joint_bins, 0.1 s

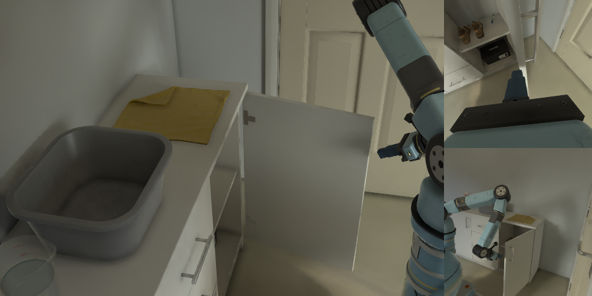R joints 60 67 -35 133 116 91 2, 305 -459 229, 79 -24 -56, -28 -96 0, 0. Camera 411 1043 1292, 23 -78 -58, -97 -25 -4

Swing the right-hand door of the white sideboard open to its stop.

122 125 133 132 140 122 130 0
